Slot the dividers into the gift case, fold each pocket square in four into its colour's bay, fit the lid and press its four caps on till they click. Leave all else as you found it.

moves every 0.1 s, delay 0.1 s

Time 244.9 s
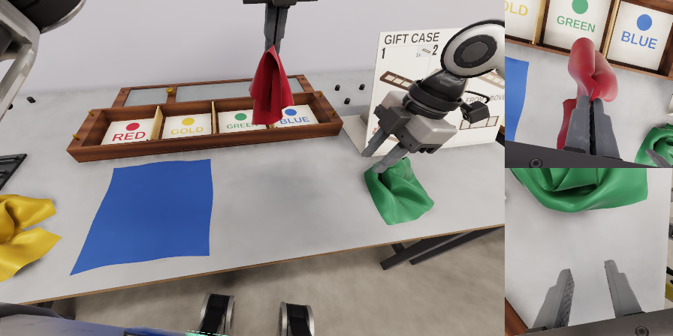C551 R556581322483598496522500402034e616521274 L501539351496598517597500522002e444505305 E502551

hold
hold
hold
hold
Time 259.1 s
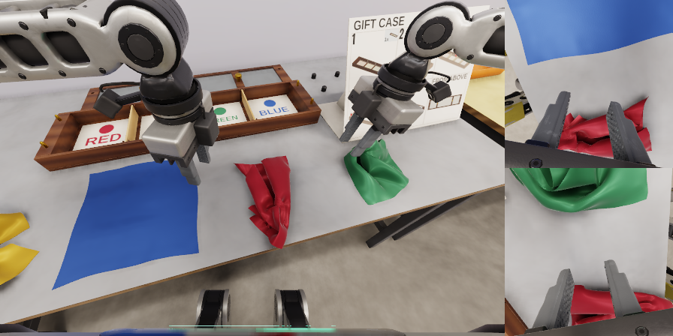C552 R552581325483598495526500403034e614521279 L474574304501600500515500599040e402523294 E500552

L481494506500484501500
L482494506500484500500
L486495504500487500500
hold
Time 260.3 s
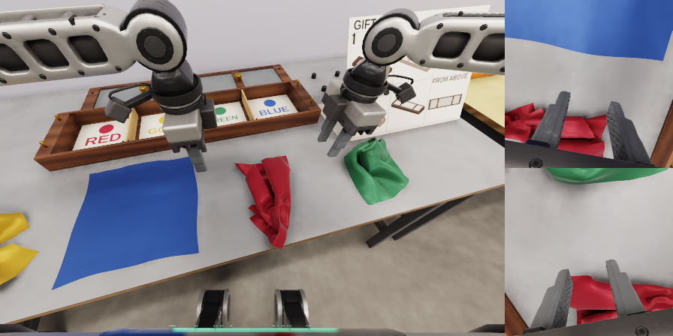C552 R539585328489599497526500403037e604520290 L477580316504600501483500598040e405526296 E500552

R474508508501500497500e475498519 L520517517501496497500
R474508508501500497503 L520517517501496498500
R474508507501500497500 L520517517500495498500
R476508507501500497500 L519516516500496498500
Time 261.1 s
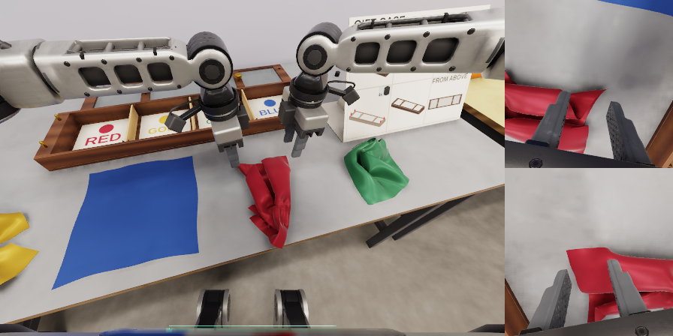C552 R523590333495600498526500403040e588521300 L489590326508600502474500597040e416532301 E500552

hold
hold
L499500500500500500540
L499500500500500500540
L500500500500500500540
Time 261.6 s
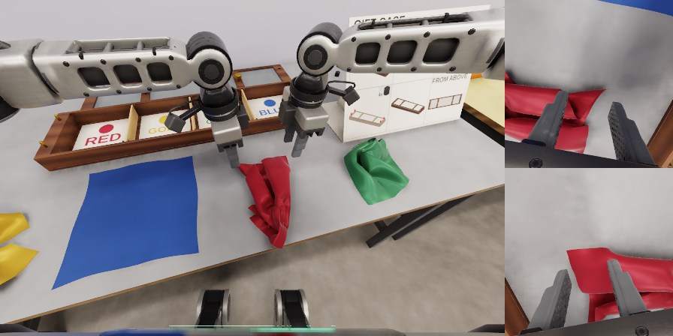C552 R523590333495600498526500403040e588521300 L488590326509600502474500597075e415532301 E500552

L501500500500500500509
hold
hold
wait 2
R500508501500500499500 L497499500499493501491
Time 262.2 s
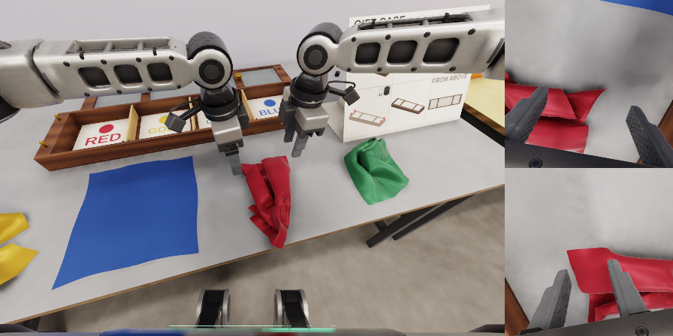C552 R523590333495600498526500403040e588521300 L489590326509600502474500597084e415532301 E500552

R499517501501500498496 L494498500499486502481
R498521501501500498500 L493498501499484502500
R498520501501500498500 L494499501499484502490
R498520501501500498500e492505504 L494499501499484502500
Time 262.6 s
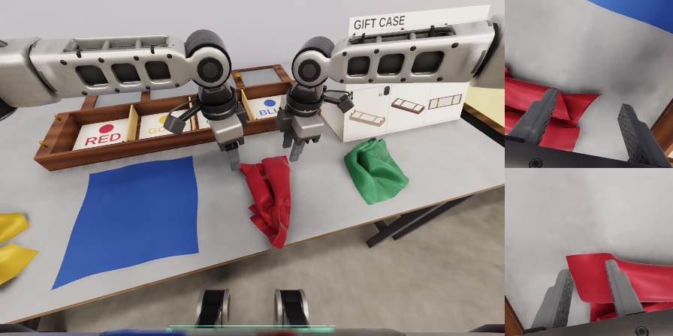C552 R523597333498600499526500403036e586524301 L486589326506600502456501590055e415531301 E500552

R498519501500500498500 L494499501499484502490
R499513501 L494498500498484502500
R500508500 L494498500498484502490
R500506500 L494499501499485502500
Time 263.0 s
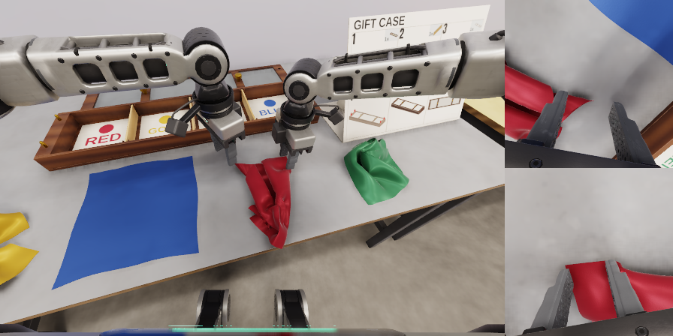C552 R522604334500600500526500403036e583526303 L484589326502600501435501576035e414531301 E500552

R500505500 L494499501499486502500
R500503500500500500497 L496499500499491501500
R501502500500500500509
hold
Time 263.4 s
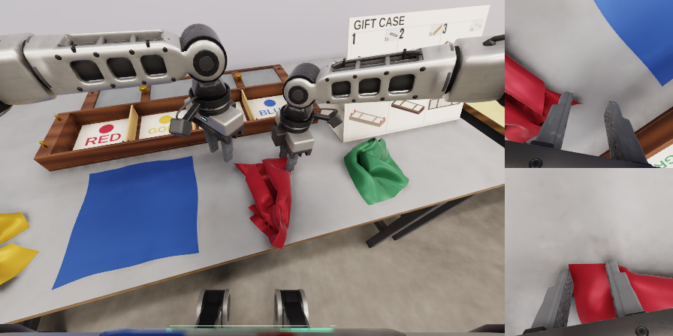C552 R522605334500600499526500403034e583527303 L481588326500600500423500564035e414531301 E500552

R500502500501500500493
hold
hold
hold
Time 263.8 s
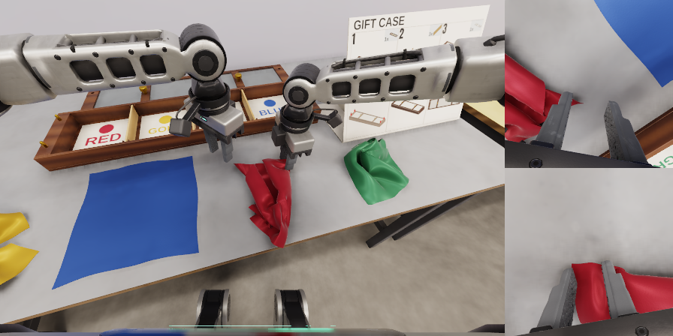C552 R522605334500600500526500403028e583527303 L482588326500600500423500564035e414531301 E500552

R501502500500500500495
hold
hold
R500502500500500500493
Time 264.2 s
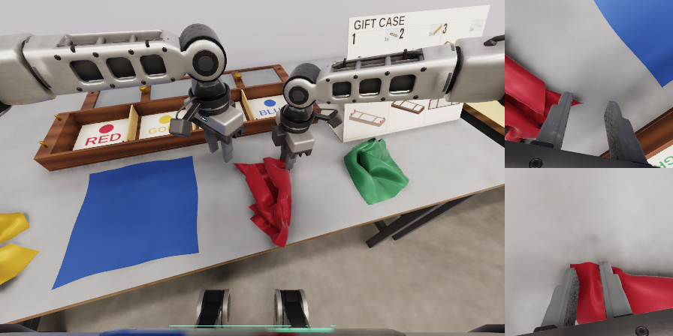C552 R522605334500600500526500403024e583527303 L482588326500600500423500564035e414531301 E500552

hold
R500502500500500500494
hold
R501502500500500500497
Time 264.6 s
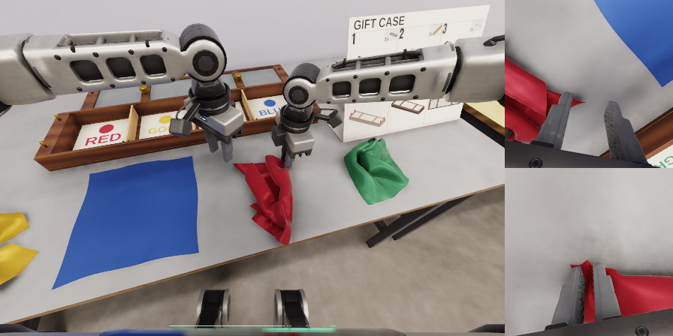C552 R522605334500600500526500403011e583527303 L482588326500600500423500564035e414531301 E500552

hold
R500502500500500500495
hold
hold
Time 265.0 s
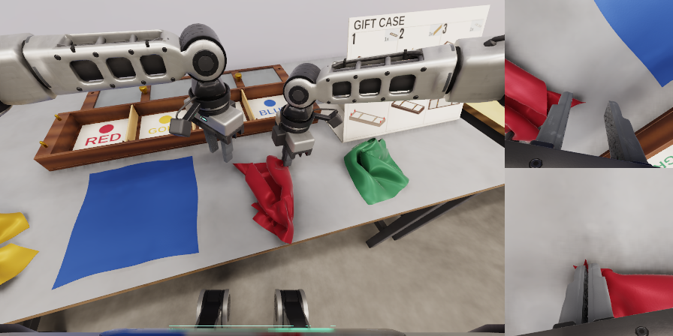C552 R522605334500600500526500403002e583527303 L482588326500600500423500564035e414531301 E500552

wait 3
R505494501
R510487503
R515489504
R517496505
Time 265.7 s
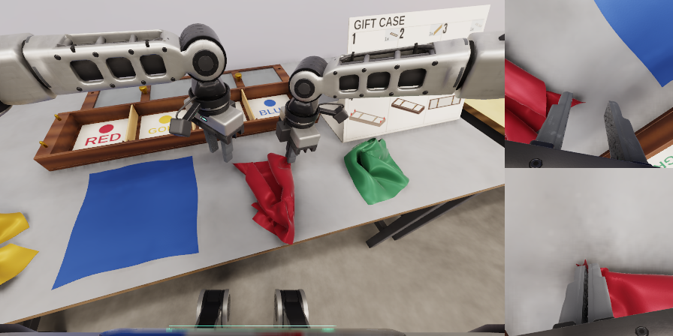C552 R526602335500600500526500404002e587526301 L482588326500600500423500564035e414531301 E500552

R518499506
R518499505
R518499505
R517499505e507496496
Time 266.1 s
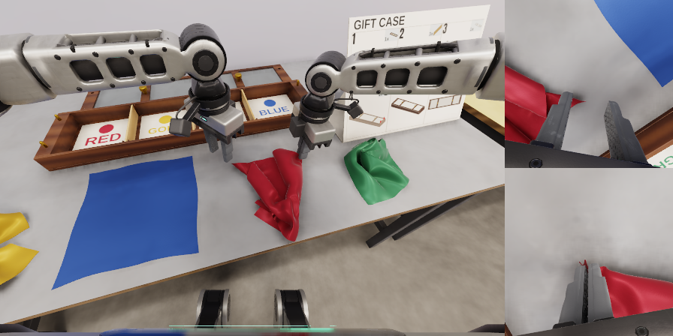C552 R534601337499600500526500403002e592526299 L482588326500600500423500564035e414531301 E500552

R511500503500500499500e503496498
hold
hold
hold
L505506503500493500500e506499503
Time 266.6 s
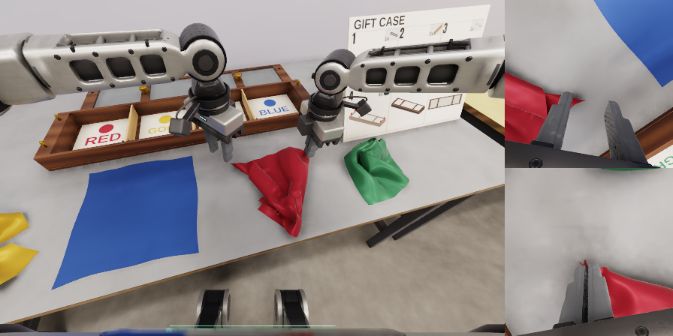C552 R537601338500600500526500403002e593525298 L482588326500600500423500564035e414531301 E500552

L511512505500486500497
L513514506500483500500
L512514505501483500500
L510515505501483500500
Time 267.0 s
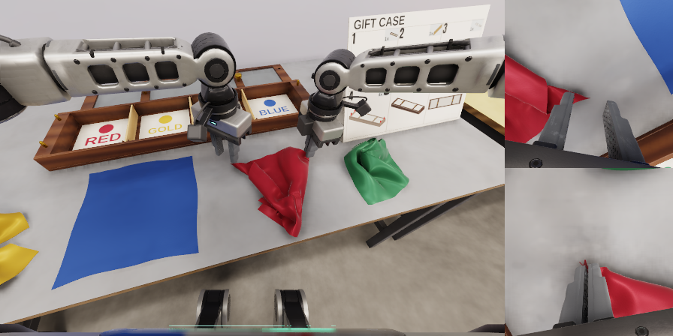C552 R537601338500600500526500403002e593525298 L486593328500600500412500547032e419533303 E500552

L509517504500485500500
L507518503500491500500
L505517502
L502514502
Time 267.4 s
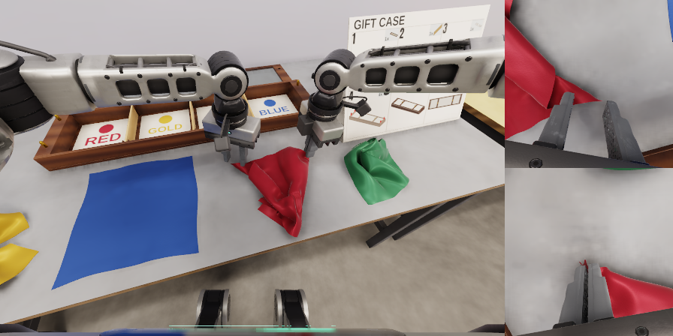C552 R537601338500600500526500403002e593525298 L489601330500600500405500531032e423537304 E500552

L501512500
L501509500
L500506500500500500497
L500504500500500500490
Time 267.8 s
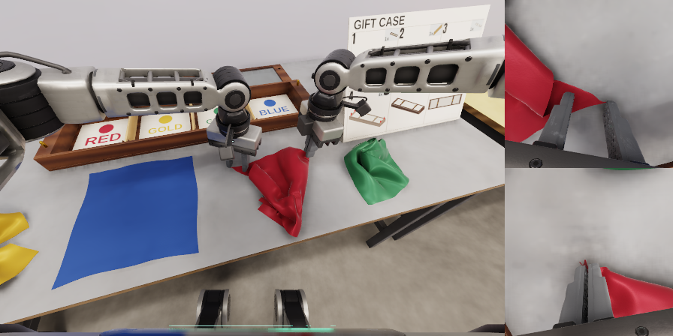C552 R537601338500600500526500403002e593525298 L490605330500600500405500531032e424539304 E500552

L499504500500500500504
L499504500500500501504
hold
hold
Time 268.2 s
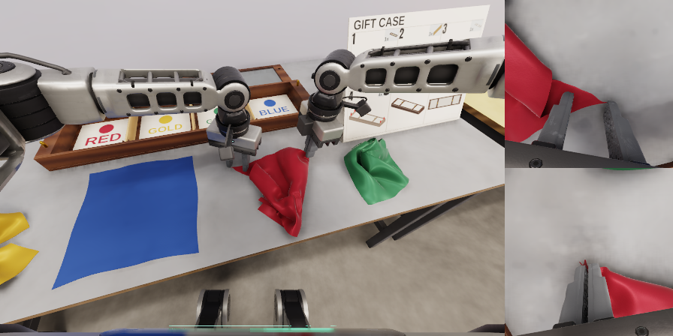C552 R537601338500600500526500403002e593525298 L490605330500600500405500531027e424539304 E500552

hold
L498504500500500500494
hold
L498504500500499501494
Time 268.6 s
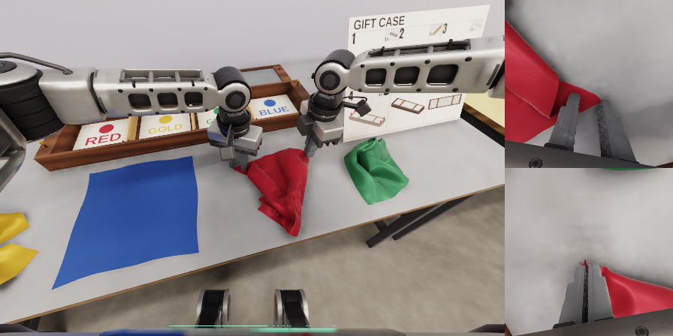C552 R537601338500600500526500403002e593525298 L490605330501600500405501531021e423539304 E500552

hold
L498504500500500501494
hold
L498504500499500501497
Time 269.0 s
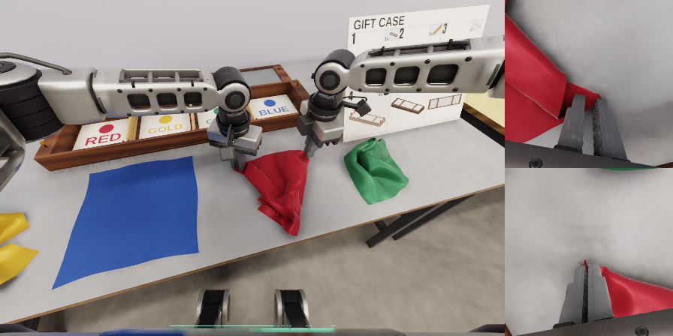C552 R537601338500600500526500403002e593525298 L490605330501600501405500531011e424539304 E500552

hold
L499504499500500501495
hold
hold
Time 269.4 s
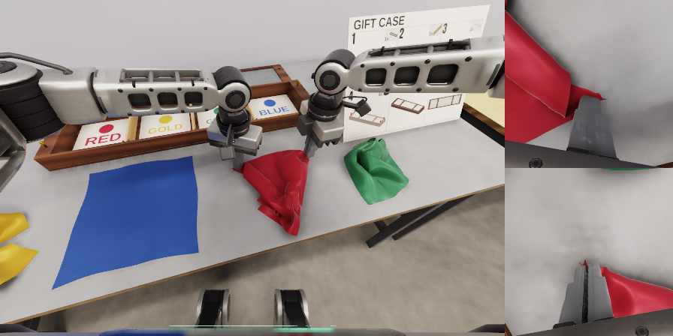C552 R537601338500600500526500403002e593525298 L490605330500600501405500530000e424539304 E500552

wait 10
L499504499499500500500
hold
hold
hold
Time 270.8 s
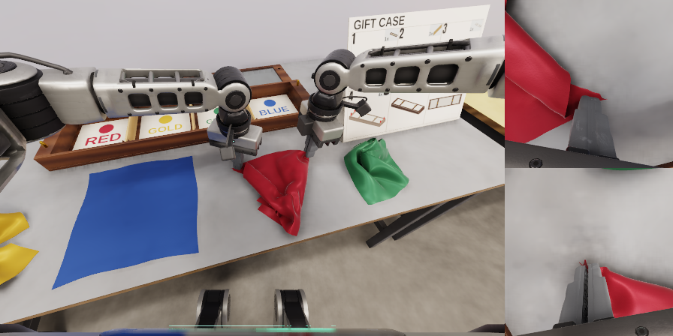C552 R537601338500600500526500403002e593525298 L490605330500600500405500530000e424539304 E500552

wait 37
L498496499
L498490499500502500507
L499490500500508500500e497490500
L499494499500514500505
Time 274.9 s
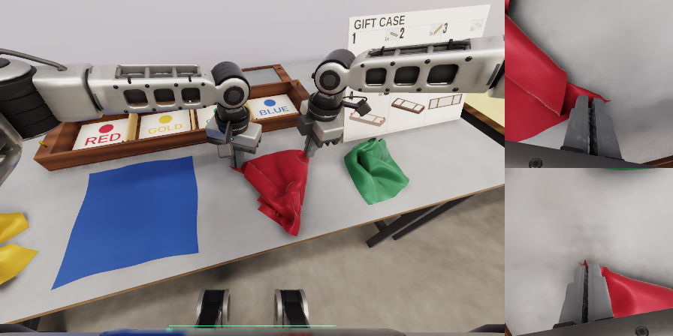C552 R537601338500600500526500403002e593525298 L490602330500600500407500535004e423537304 E500552

L499497500500517500500
L499498501500518500503
L499498500500518500500
L499498500500518500504
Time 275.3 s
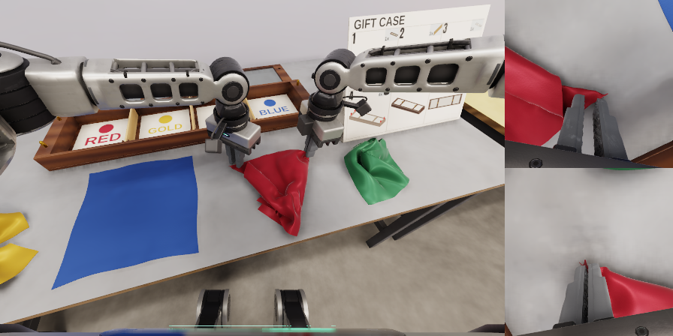C552 R537601338500600500526500403002e593525298 L489601330500600500419500559011e423536304 E500552

L499498500500518500500
L499499501500518500504
L499499500500518500500
L499498500500518500503
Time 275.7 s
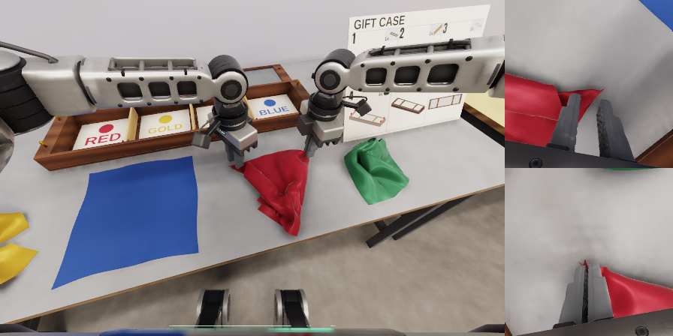C552 R537601338500600500526500403002e593525298 L489600330500600500439500579019e422536304 E500552

L499498500500518500500
L499498500500517500504
L499499500500517500500
L499499500500518500504e502495501
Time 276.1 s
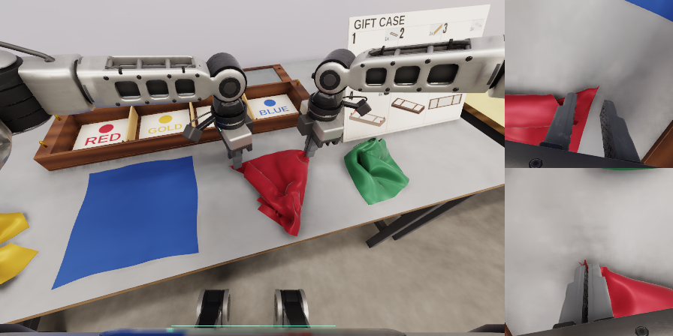C552 R537601338500600500526500403002e593525298 L488599330500600500462500593026e422535304 E500552

L499498500500518501500
L500498500500518500504
L499499500500518500500
L499499500500517500504
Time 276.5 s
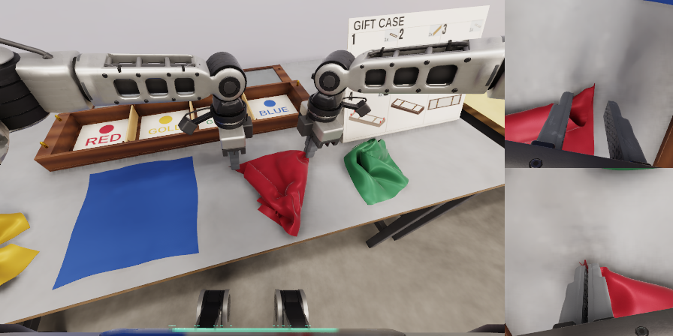C552 R537601338500600500526500403002e593525298 L488599330500600500490500599034e422534304 E500552

L499498500500517500500
L499498500500518500504
L499498500500518500500
L500498500500517500500
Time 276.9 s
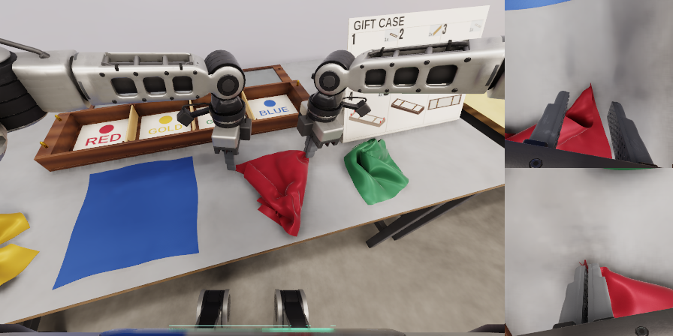C552 R537601338500600500526500403002e593525298 L488598330500600500517500599042e421534303 E500552

L500499500500510500500
hold
hold
L503506499500495500500
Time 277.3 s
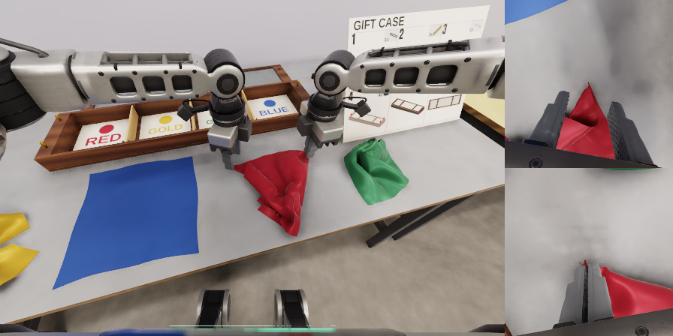C552 R537601338500600500526500403002e593525298 L488598330500600500526500597042e421534303 E500552

L505511499500490500497
L506513498500489500500
L505512499500489500500
L503509499500493500500
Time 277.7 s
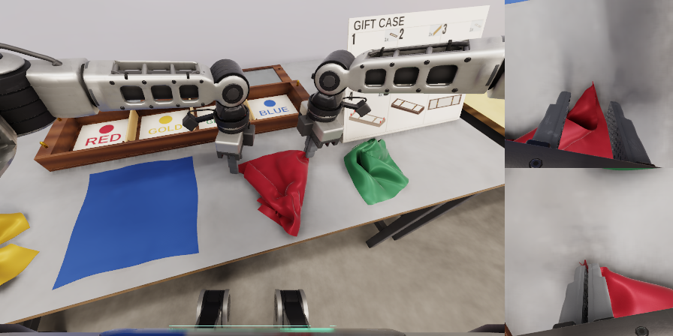C552 R537601338500600500526500403002e593525298 L490603330500600500510500599039e423537304 E500552

L501507499
L501506500
L500506500e502498501
L500503500e502498501
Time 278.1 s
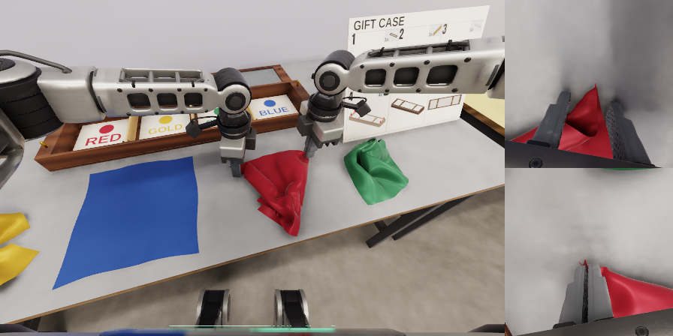C552 R537601338500600500526500403002e593525298 L490605329500600500508500600039e424537304 E500552

hold
hold
L500501500500500500494
hold
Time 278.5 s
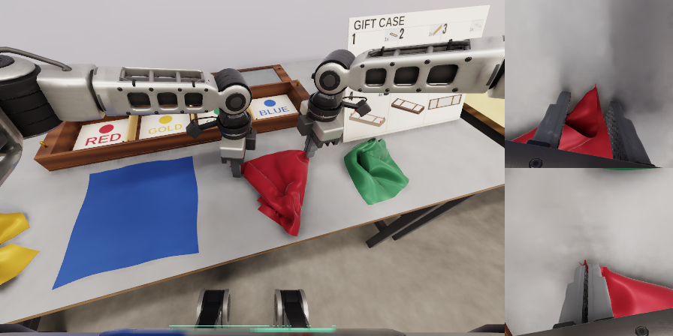C552 R537601338500600500526500403002e593525298 L490605329500600500508500600033e424537304 E500552

hold
hold
L499501500500500500493
hold
hold
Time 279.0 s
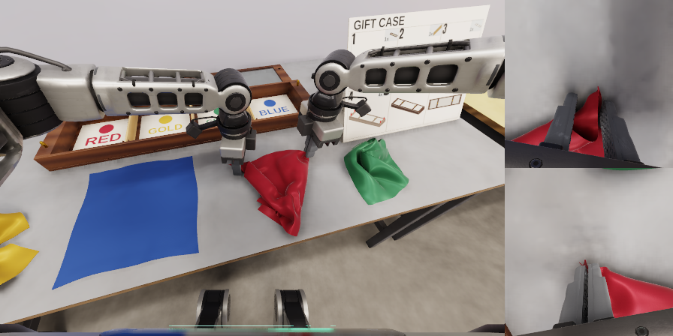C552 R537601338500600500526500403002e593525298 L490605329500600500509500600026e424537304 E500552

hold
L500501500500500500493
hold
L500501500
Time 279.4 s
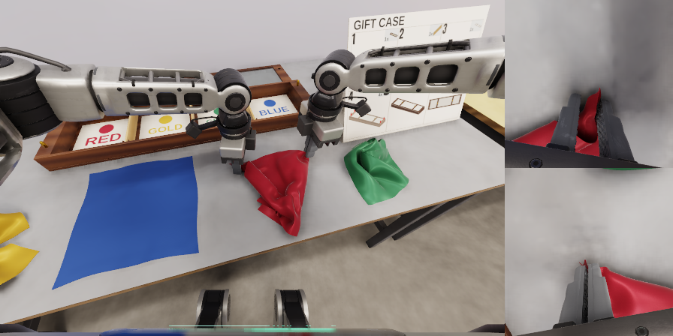C552 R537601338500600500526500403002e593525298 L490605329500600500508500600019e424537304 E500552

hold
L500501500500500500493
hold
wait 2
L500501500500500500496
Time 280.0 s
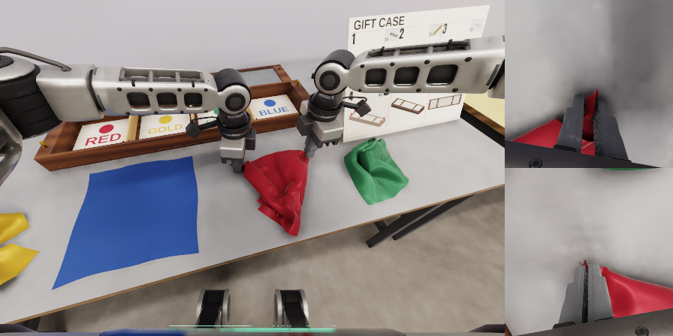C552 R537601338500600500526500403002e593525298 L490605329500600500508500600012e424537304 E500552

hold
hold
hold
L500501500500500500495
hold
